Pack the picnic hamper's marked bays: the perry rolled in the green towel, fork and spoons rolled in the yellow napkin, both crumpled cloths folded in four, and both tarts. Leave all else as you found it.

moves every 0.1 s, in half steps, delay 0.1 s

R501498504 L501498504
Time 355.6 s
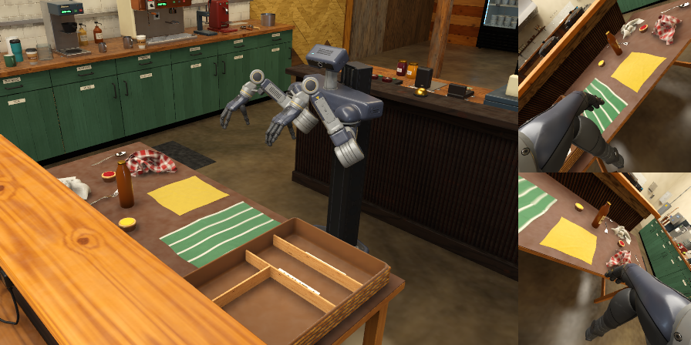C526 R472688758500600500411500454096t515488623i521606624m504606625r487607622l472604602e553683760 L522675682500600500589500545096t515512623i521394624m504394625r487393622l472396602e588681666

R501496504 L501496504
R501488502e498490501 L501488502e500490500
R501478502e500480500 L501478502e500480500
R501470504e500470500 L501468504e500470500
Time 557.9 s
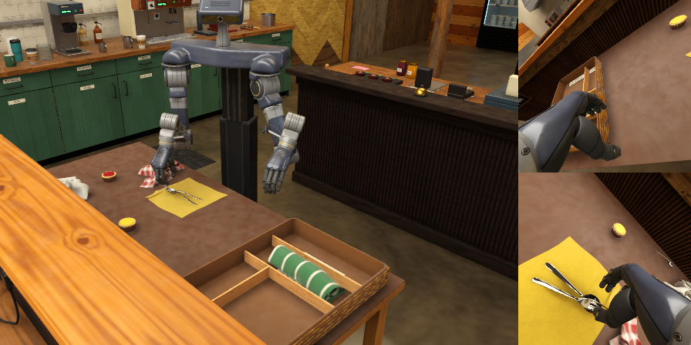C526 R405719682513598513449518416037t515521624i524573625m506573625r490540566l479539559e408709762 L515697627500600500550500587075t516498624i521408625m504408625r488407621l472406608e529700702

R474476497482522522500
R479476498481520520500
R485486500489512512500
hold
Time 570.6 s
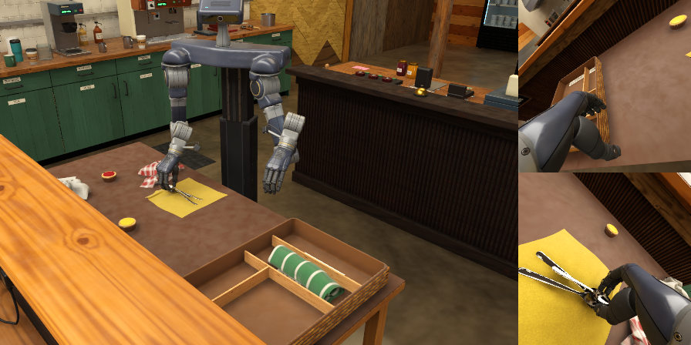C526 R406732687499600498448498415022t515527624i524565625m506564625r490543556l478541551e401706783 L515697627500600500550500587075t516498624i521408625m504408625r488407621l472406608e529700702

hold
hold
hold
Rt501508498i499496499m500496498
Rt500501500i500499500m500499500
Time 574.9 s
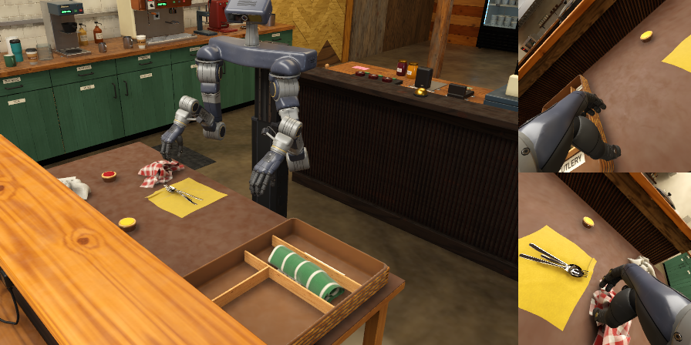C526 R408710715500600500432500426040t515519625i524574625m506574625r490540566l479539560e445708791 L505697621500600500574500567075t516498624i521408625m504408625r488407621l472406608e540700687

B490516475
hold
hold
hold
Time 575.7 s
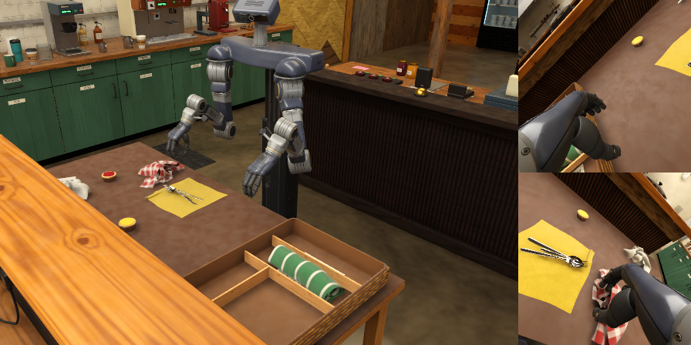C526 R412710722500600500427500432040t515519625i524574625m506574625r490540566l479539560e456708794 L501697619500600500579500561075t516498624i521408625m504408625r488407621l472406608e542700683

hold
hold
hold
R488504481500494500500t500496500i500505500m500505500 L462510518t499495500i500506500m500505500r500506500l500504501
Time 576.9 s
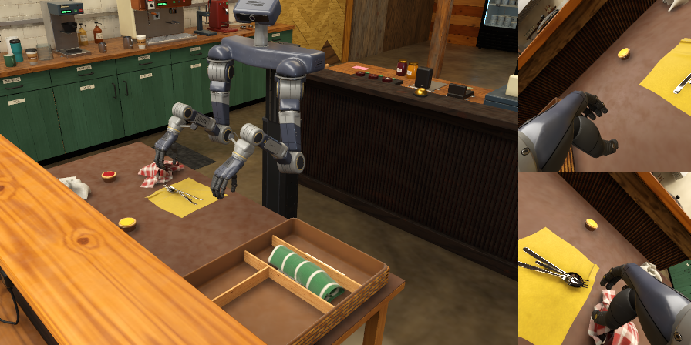C526 R400715701500600500440500420048t515515625i524579625m506579625r490540566l479539560e450707774 L465709633500600500580500559052t515487625i521420625m504419625r488419621l473417609e532703689

R471512452500488500500 L410528535i500498500
R471510452498488501500 L410526535501502502500e475490480
R471512452499488502500 L415528536i500499500
R475516458499488502500 L422530532
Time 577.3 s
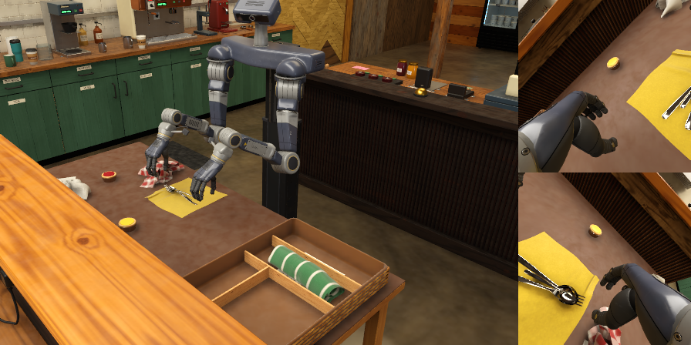C526 R394718691501600500447500415048t515515625i524579625m506579625r490540566l479539560e447705767 L447715640500600500581500559051t515485625i521420625m504420625r488419621l473417609e527702686

R480520462498488501500 L430534532t500501500
R489530472 L447538526
R499540482 L467544521498502501500
R505546490 L482548516
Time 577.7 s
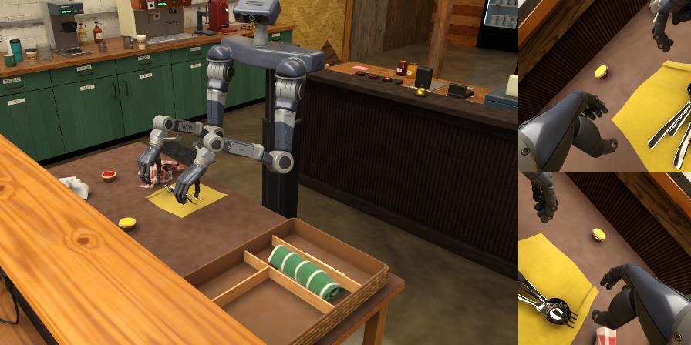C526 R389723682500600500454500411048t515515625i524579625m506579625r490540566l479539560e444703761 L431723646500600500581500559052t515486625i521420625m504420625r488419621l473417609e521701685

R506546494 L491548513
R505544496 L496544507
R504538499 L497538505
R502526501 L499526502
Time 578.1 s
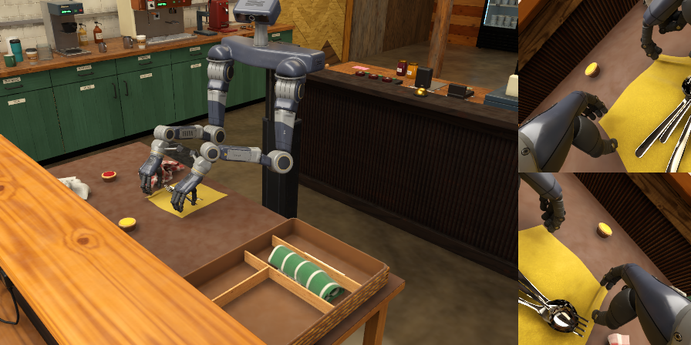C526 R390733680500600500454500411048t515515625i524579625m506579625r490540566l479539560e445704764 L428733648500600500582500558052t515487625i521420625m504420625r488419621l473417609e522702688

R501514502 L501514502
L502504501
L502504501
R501504502
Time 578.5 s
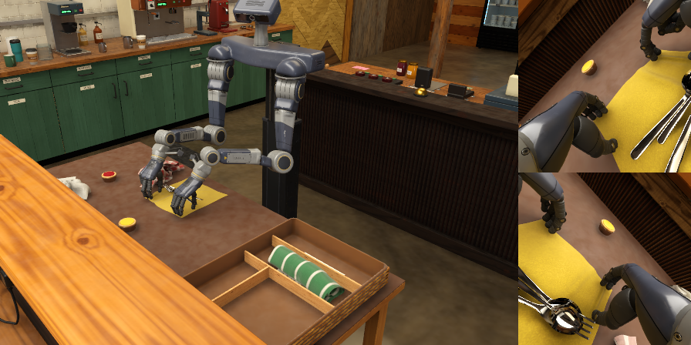C526 R390737680500600499454499411048t515515625i524579625m506579625r490540566l479539560e445705765 L428737648500600499582501558052t515486624i521420625m504420625r488419621l473417609e522702689

hold
Rt500506500i500496500m500496500 Lt500496500i500504500m500504500r500504500l500504500
Rt500513500i500488500m500488500 L502504501t500488500i500512500m500512500r500512500l500512500
R501504504t500513500i500488500m500488500 Li500512500r500512500l500512500
R501504504t501509498i499496499m500497499 L504504501t500489500i500511500m500511500r500511500l500510500
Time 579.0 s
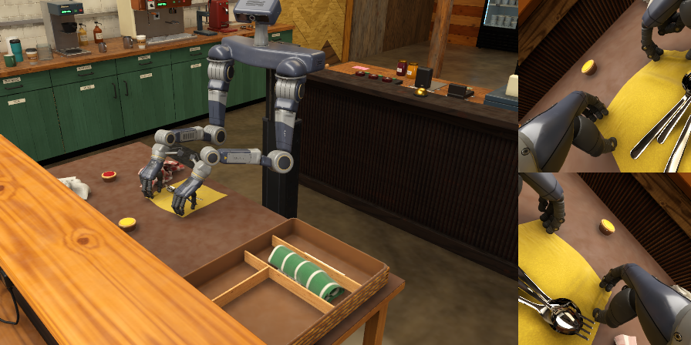C526 R390737680500600499454499411035t515521625i524571626m506571625r490540566l479539560e445704765 L428737649500600499582501558039t514482625i521428625m504428625r488427621l472425609e522702689

R501504504t502525493i498489497m499490496r500501498l500501498 L504504501t501494500i500505500m500505500r500505500
R501504504t504538485i497482494m499483493r500500497l501500497 L503504503t500495500i500503500r500503500
Rt504535483i498481493m499482492r500500497l501501497 Lt500494499
R503498503498500501500t502518491i499488496m500489496r500500497l501501497 L505504503499500502500t502484496i500507498m500504499r500506500l500506500
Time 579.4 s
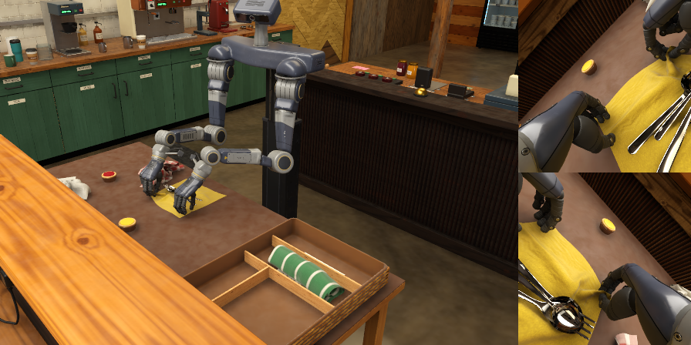C526 R390738681500600500454500411000t517547618i522559623m505557621r490540564l479539557e446705765 L428737649500600500581500558027t514477625i521435625m504435625r488435621l472432609e522703689

Rt501510496i499490497m500495499r500500497 L505504503t503472491i499514496m500508498r500506500l500507500
R503498503t500503500i499493499m500498501r500500497l500500498 Lt503473490i499514495m500508497r500505500
Rt499498502i499495500m500500502r500500497l500500498 L502500501t501489496i500507498m500505499r500504500l500504500
R501500504t499495503i500496500l500500498 L505500503t500501501i500502500m500501500r500504500l500503500
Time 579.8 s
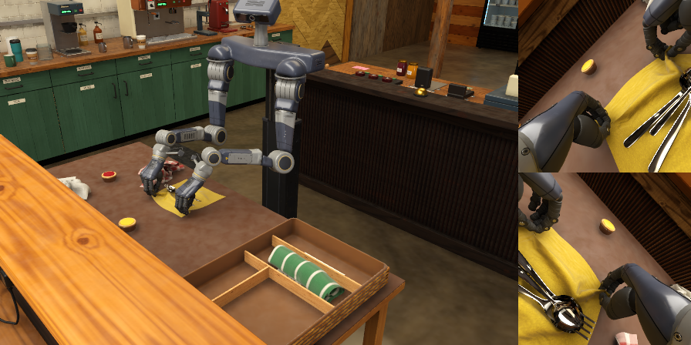C526 R391737681500600499454499411000t517548619i523559624m505556622r490540560l479540554e446705766 L429737649499600499582501558000t516454618i520445623m504442623r488441621l472439609e523703690

Rt499494503i500497500m501501501r500501497l500501498 Lt500505503i500501501m500499502l500503500
Rt499495503m501501501 Lt500506503r500503500l500503500
Rt499496502r500502499 Lt500506503i500500501m500500501r500503500l500503500
Rt500497501i500501500m500501501r500501501l500500501 Lt500505502r500503500l500503500
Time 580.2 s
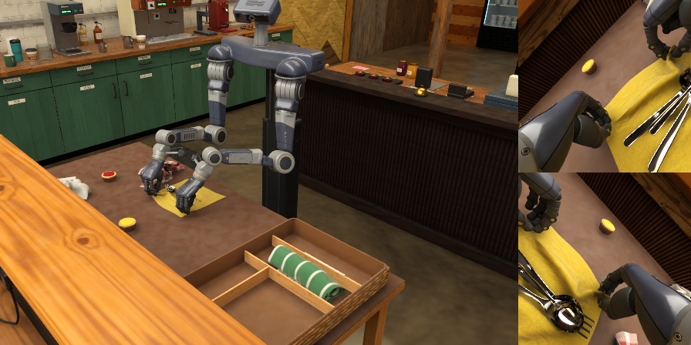C526 R391737681500600499454499411001t516541623i523556624m506557624r490541557l478541552e446705766 L429737649499600499581502558000t516459622i521445624m504443624r488445622l472443609e523703691

Rt500497501r500500503l500499502 Lt499504502
Rl501499503 Lt499504501
Rt500497501i501501501r500500503l501499503 Li500499501r500501500l500501500
Rt500499500i500499500m500499500r500500503l501499503 L501500502t500505501m500500501
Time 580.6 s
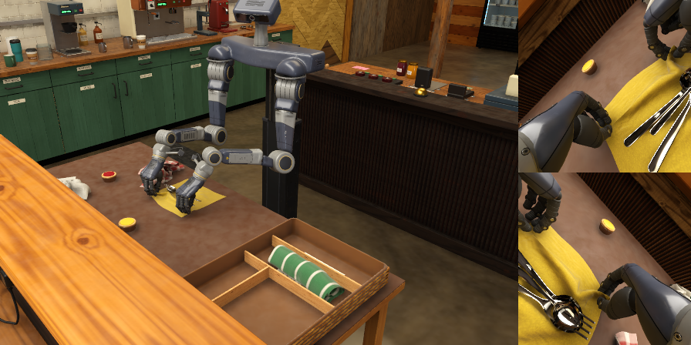C526 R391737681500600499454499411003t516540623i523557624m506558624r490541560l479540555e446705766 L429737649499600499581502558002t516461623i521445624m504443624r488447621l472445609e523703691

R502502501t501512496i499494498m500494498l500500501 L500492500
Rt503526488i498487495m499487494r500500499l500500499 L498482499t500503501
Rt505533480i497483492m499484491r500500497l500500498 L498482499t500503501i500494500m500496500r500493500l500496500
Rt505532480i497482492m499485491l500501498 Lt500506501i500491500m500492500r500489500l500488500
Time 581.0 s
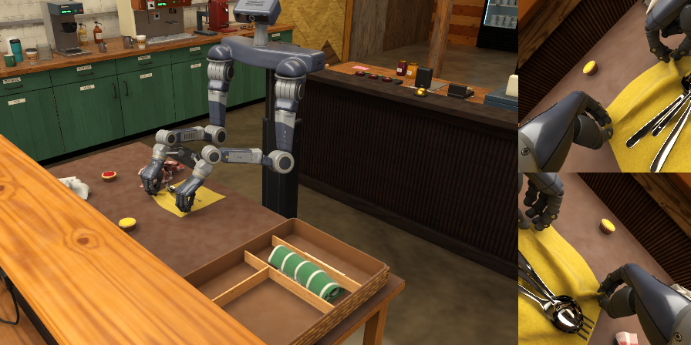C526 R391737681500600499454499411000t516544622i523554624m506554623r490541561l479540556e446705766 L429735649499600499582502558007t515466624i521444625m504443625r488448621l472446609e523703690

Rr499500497l500501498 Lr500488500
Rl500501498
Rm501487493r500501497l500501498 Ll500497500
Rl500501498
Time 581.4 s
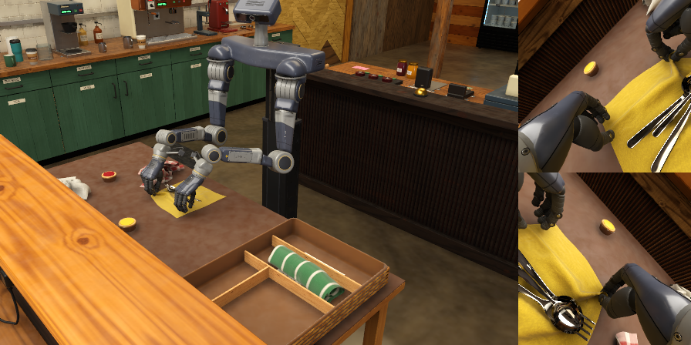C526 R391737681500600499454499411000t515545621i516557625m504552622r490541558l478541553e446705766 L429734649499600499581502558021t515471625i521436625m504435625r488435621l472434609e522703689

Ri503479490
Rr500501499 L502502499
Rt503531481i500478490m499486492
Rt501531481m499488493
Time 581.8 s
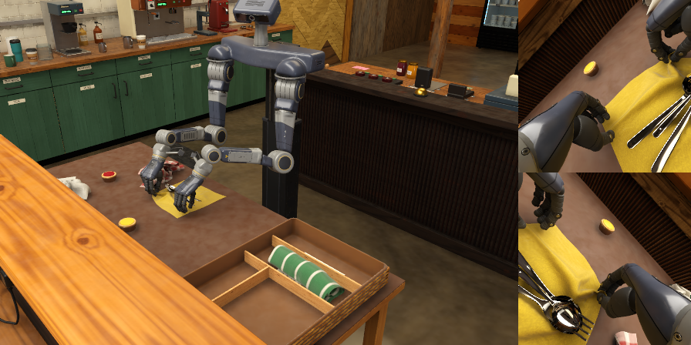C526 R391737681500600498454499411000t520546621i524557625m506548621r490542556l478542551e446705766 L429735648499600499582502558021t515471625i521436625m504435625r488435621l472433609e522703689

hold
Rt501530482i494477490m500498500
Ri493477490
R501504502501500502500 L500498500t500508500i500492500m500492500r500492500l500491500
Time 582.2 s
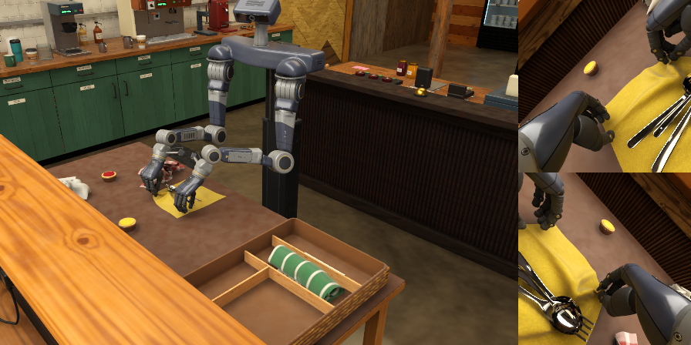C526 R391737681500600498454498411000t518549620i524558626m505540617r490543556l478542551e446705766 L429735648499600499581502558021t515471625i521436625m504435625r488435621l472433609e523703689

Rt503529482i495475489m500498499 L498498499t500515500i500484500m500485500r500485500l500485500
R501504502 L498498499r500488500l500486500
L498498499r500492500
Rt503530481m500497499 Lr500497500
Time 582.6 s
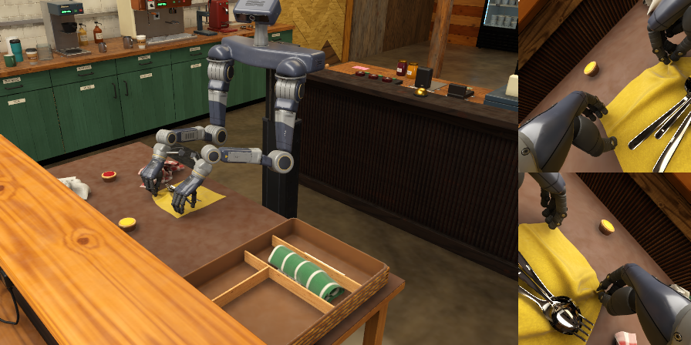C526 R391737681499600498454498411000t518549621i525558626m505540617r490543556l478542551e446705767 L428734648499600499582502558049t515485625i521421625m504421625r488421622l472418610e522703689

L499498498501500498500
L498498499
L498498499
L498498499
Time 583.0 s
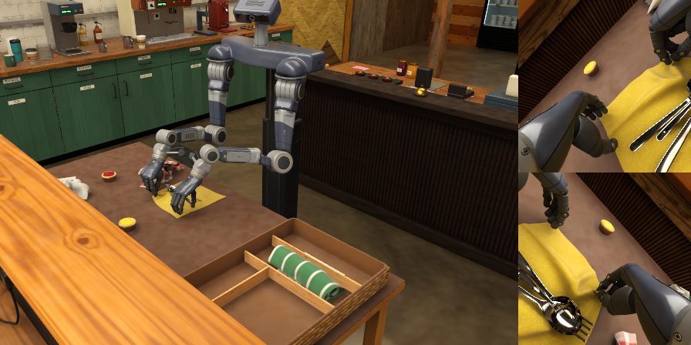C526 R391737681499600498454498411000t518549621i525558626m505539617r490543556l478542551e446705767 L428734648500600500582500558051t515486625i521420625m504420625r487419622l472417610e521702688

hold
L498498499
L498498499502500499500
hold
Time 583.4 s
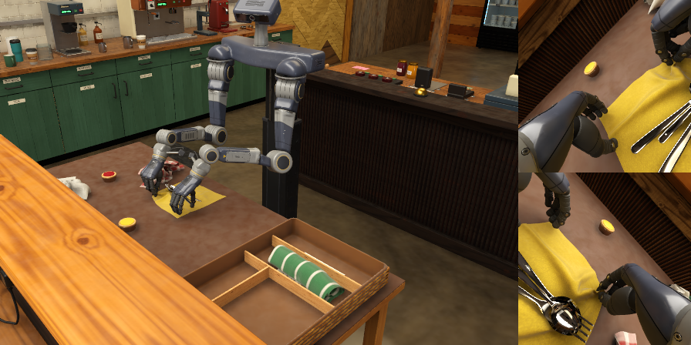C526 R391737681499600498454498411000t518549621i525558626m505539617r490543556l478542551e446705767 L427734647500600500582500558051t515486625i521420625m504420625r487419622l472417610e521702687

L499498498
L499498498499500498500
L498498499
hold
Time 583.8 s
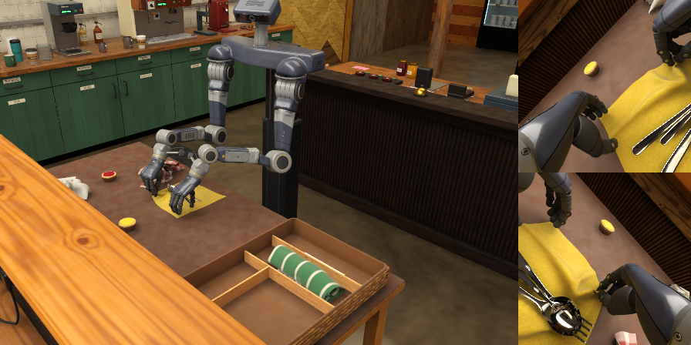C526 R391737681499600498454498411000t518549621i525558626m505539617r490543556l478542551e446705767 L427734646501600500581499558051t515486625i521420625m504420625r487419622l472417610e520701686

L500498500
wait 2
L497510503
L493520504
L495520504
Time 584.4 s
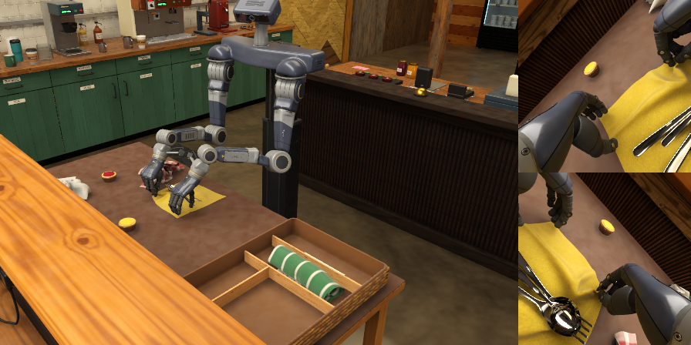C526 R391737681499600498454498411000t518549621i525558626m505539617r490543556l478542551e446705767 L426734646501600500581499558051t515486625i521420625m504420625r487419622l472417610e519701686

L499512502
hold
L502506501
Lm500499501
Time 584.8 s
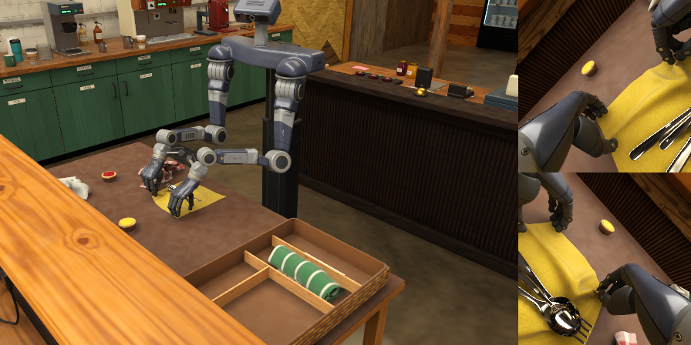C526 R391737681499600498454498411000t518550621i525558626m505539617r490543556l478542551e446705767 L425737646500600500581500558051t515486625i521420625m504421625r487419622l472417610e519701686

Li501499501m499498501
Lt499495500i501504501m500503501r500504500l500503500
L503506503t500488500i500512500m500511500r500512500l500510500
Lt500488500i500512500m500512500r500512500l500510500
Lm500508500
L505506503t501484496i500509498m500503499r500506500l501507500
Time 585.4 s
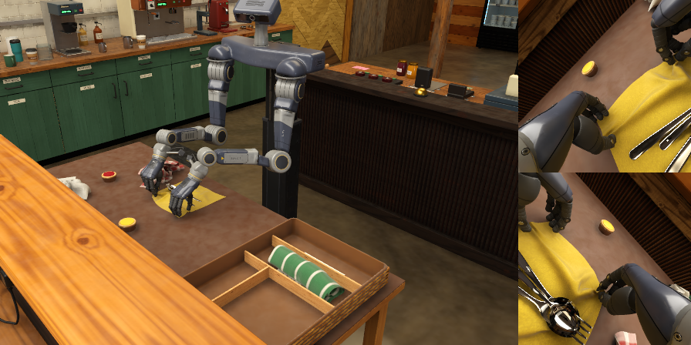C526 R391737681499600498454498411000t518550621i525558626m505539617r490543556l478542551e446705766 L425737647500600500581500558033t515477625i521429626m504430625r487429622l472426610e519701686

L506506505t503468488i500518494m500508497r500506500l501508500
Lt504463482i499521492m500511496r500505500
L503502503500500500500t503477489i499514495r500504500l500504499
Lt502489496i499510498m500503500r500503500l500503499
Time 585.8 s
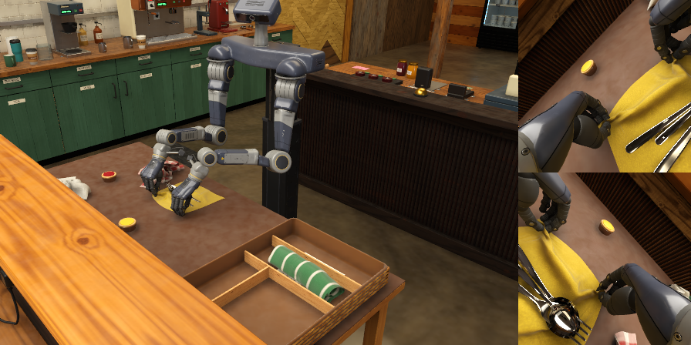C526 R391737681499600498454498411000t518550621i525558626m505539617r490543556l478542551e446705766 L426737647501600500581499558000t516454618i521442622m504439622r487437622l473434610e520701687

L502502501t502495499i500508499m500500501r500503500l500503500
L502502501t501500501i500506499m500499501r500504500l500504500
L504504501500500500500t501502502i500504500m500500502r500504500l500504500
L505504503t500505503i500503500m500499502l500503500
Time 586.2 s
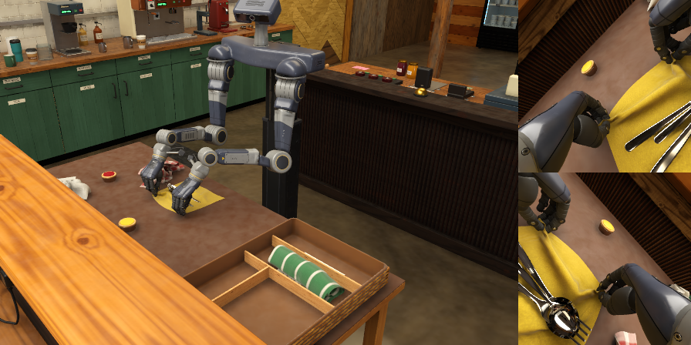C526 R391737681499600498454498411000t518550621i525558626m505539617r490543556l478542551e446705767 L426737647500600500581500558000t516454619i520442624m504441623r487441622l473439609e520702687

Lt500505503i500501500r500502500l500502500
Lt500504502r500502500l500502500
Lt500504501r500502500l500502500
Lt500503501i500499501r500502500l500502500
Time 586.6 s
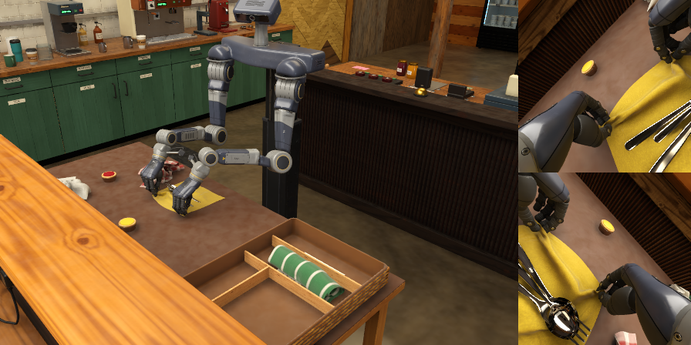C526 R391737681499600498454498411000t518550621i525558626m505539617r490543556l478542551e446705767 L426737647500600500582500558004t515461623i520443624m504441624r487445622l473443609e520702688

Lt500503501
hold
Lt500502501
Lt500497499i500501500m500501500
Lt502484494i500508497m500505498
L501504502t504471486i500515494m500509497r500501500l500501500
Lt505467480i499519491m500510496
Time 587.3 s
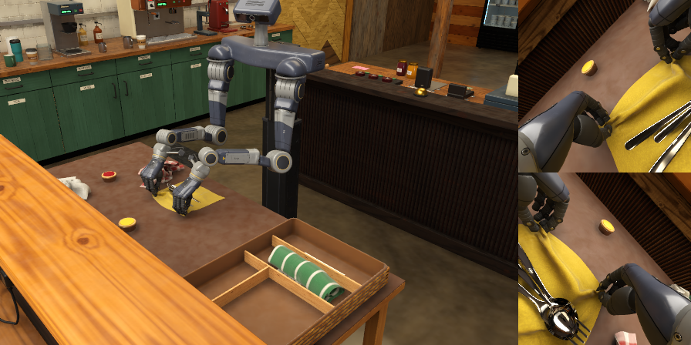C526 R391737681499600498454498411000t518550621i525558626m505539617r490543556l478542551e446705767 L426737647500600500581500558000t516459622i520445624m504442624r487446622l473444609e520702688

Lt505467480
L502502501i497520491m501506498r500501500l500501500
Lt504468481r500502500l500502500
Li496521490m501507497
Lt503468480i495522490r500502500l500502500
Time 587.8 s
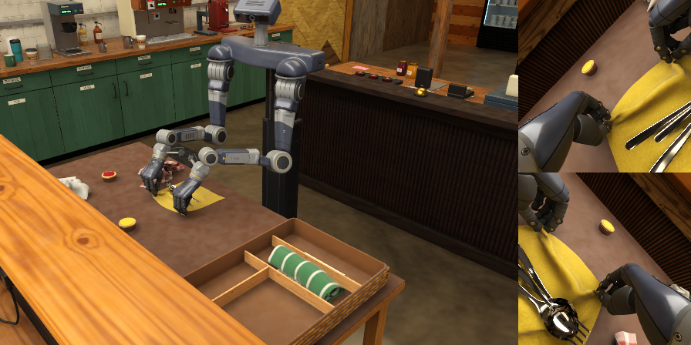C526 R391737681499600498454498411000t518550621i525558626m505539617r490543556l478542551e446705767 L427737647500600500581500558000t518455622i524444625m505448623r487449622l473447609e520702687

Lt503467480
hold
Lm500508496r500501500
R502502501m500497498 L502500501i496523489l500501500
R503492503501500498500 L502492501e502498493
R504480505503500497500i493474488 L505482503e504498493
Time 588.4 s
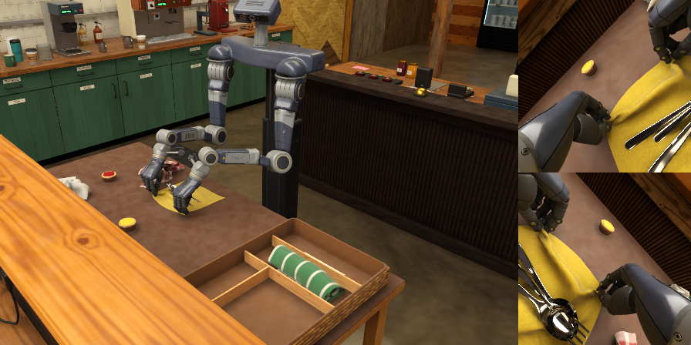C526 R391737682499600499454498411000t518550621i525558626m505539617r490543556l478542551e446705767 L427737648500600500582500558000t517455622i523444625m504448623r487450622l472448609e520702688

R504472507 L510474505e503500497
R508472512 L513472509e504500501
R510474514 L514474511e504500501
R507476510i492476489 L511476509
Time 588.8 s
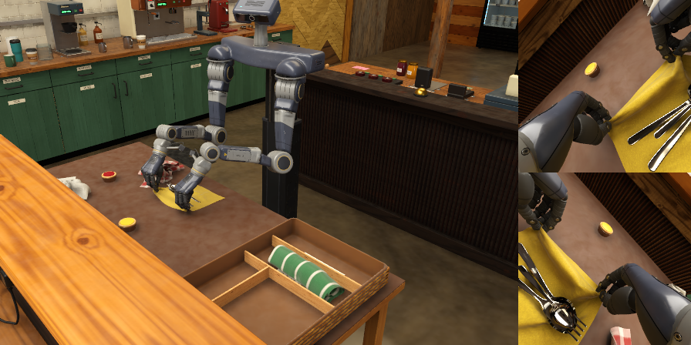C526 R392731683500600500454500411000t517551620i526557626m505539617r490543556l478542551e446705766 L429731648500600500581500558000t517455622i523444625m504448623r487450622l472449609e521702687

R504486505 L507486504
R501496502
hold
hold
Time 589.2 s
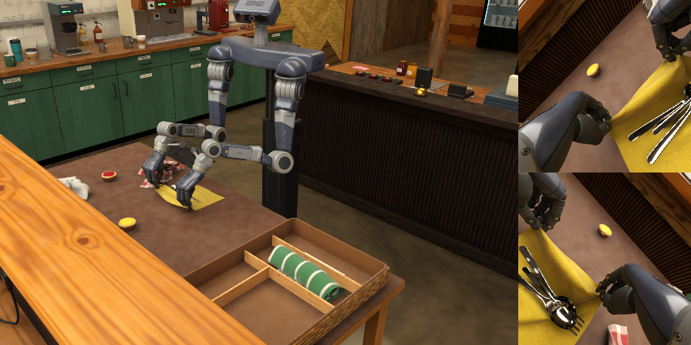C526 R393729684500600500454500411000t517551620i527557626m505539617r490543556l478542551e446705766 L430729649500600500581500558000t517455622i523444625m504448623r487450622l472449609e522702687

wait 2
R508488512 L507492510
R517478522 L514486519
R521476527 L519484521
R521478527 L520484523
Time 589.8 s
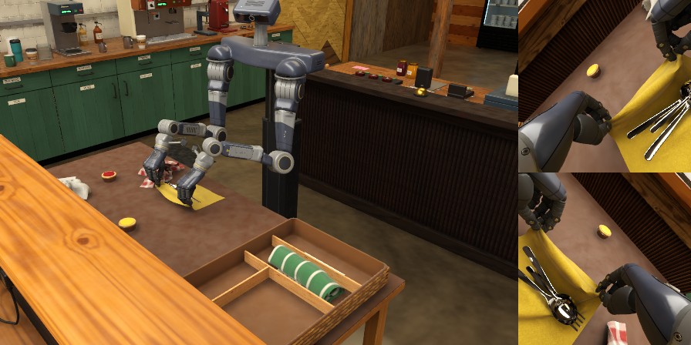C526 R394727686500600500454500411000t517551620i527557626m505539617r490543556l478542551e447706768 L431728651500600500581500558000t517455622i523444625m504448623r487450622l472449609e523703688

R523486527 L522490525
R525498526 L525498526
R527502527 L527502527
R527502527 L527504527
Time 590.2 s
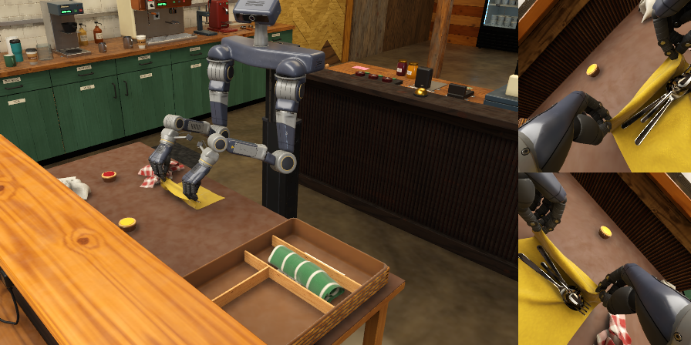C526 R399724692500600500454500411000t517551620i527557626m505539617r490543556l478542551e449707773 L436726656500600500581500558000t517455622i523444625m504448623r487450622l472449609e526705693

R525506526 L527510525
R522512525 L527516525
R522516523 L525518526
R521516521 L522518523
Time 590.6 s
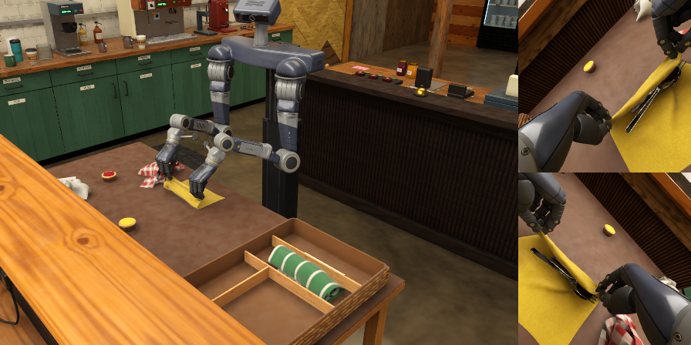C526 R405726698500600500454500411000t517551620i527557626m505539617r490543556l478542551e452708780 L441728662500600500581500558000t517455622i523444625m504448623r487450622l472449609e530707703

R515514516 L518516518
R510514512 L514514512
R509516510 L511514509
R509516508 L511512509
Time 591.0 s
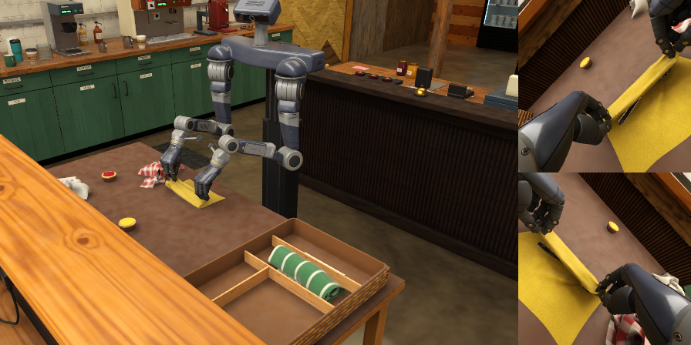C526 R408729701500600500454500411000t517551620i527557626m505539617r490543556l478542551e454708786 L445732666500600500582500558000t517455622i523444625m504448623r487450622l472449609e533708711

R509514508 L512512511
R507512508 L510512512
R504508507
hold
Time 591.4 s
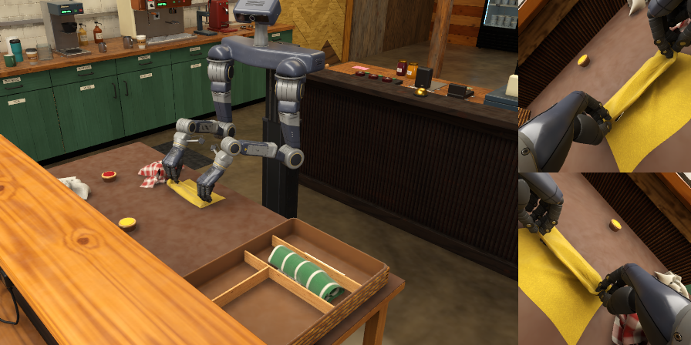C526 R410732702500600500454500411000t517551620i527557626m505539617r490543556l478542551e455708790 L447735668500600500582500558000t517455622i523444625m504448623r487450622l472449609e535708716

L502500499
hold
R501500502t504527482 Lt504467480
R504500505t502514492i495487494m500507503r500499502l500499501 L503498503t501481490i497513494m500499499r499493501l498493502
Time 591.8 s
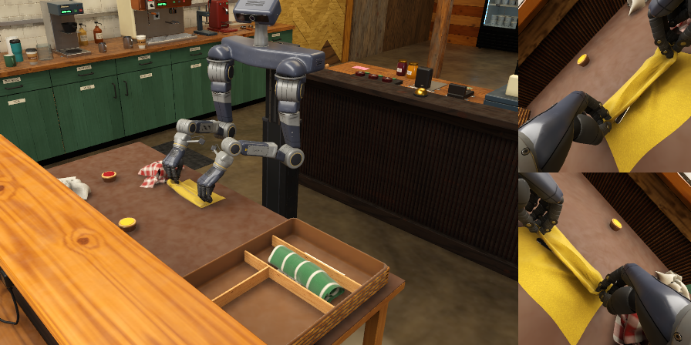C526 R410733703500600500454500411000t517551620i527557626m505539617r490543556l478542551e456708790 L447735668500600500581500558000t517455622i523444625m504448623r487450622l472449609e535708716

R506500506t499485503i499507499m501521507r500499504l501497503 L506498506t499508501i498492500m500485502r499482501l497481502
R506500506t499468504i499519499m501534508r500500506l501498507 L506500506t498529502i499480500m500479502r499472500l500474500
R506500506t499463505i499521499m501539507r500499504 L506498506t499534502i500476500m500476501r501480499l501480499
R506500506t498471502i498517500m501530502l500500504 L506498506t499525501m500485500l501489499
